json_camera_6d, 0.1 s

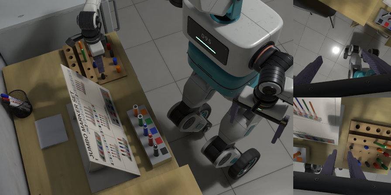R -190 -127 1581, 6 55 83, -37 -76 53, 34. L 333 97 1219, 5 54 84, -84 -43 33, 128. Base. Camera 1398, -6 -54 -84
{"right": {"position": [-0.190, -0.127, 1.581], "rotation": [-0.927, 0.340, -0.159, -0.371, -0.760, 0.533], "gripper": 0.034}, "left": {"position": [0.333, 0.097, 1.219], "rotation": [-0.539, 0.722, -0.433, -0.840, -0.428, 0.332], "gripper": 0.128}, "base": [0.000, 0.000, 0.000]}

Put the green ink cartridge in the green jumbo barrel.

{"right": {"position": [-0.220, -0.160, 1.607], "rotation": [-0.929, 0.335, -0.159, -0.366, -0.766, 0.529], "gripper": 0.034}, "left": {"position": [0.333, 0.097, 1.219], "rotation": [-0.539, 0.722, -0.433, -0.840, -0.428, 0.333], "gripper": 0.128}, "base": [0.000, 0.000, 0.000]}
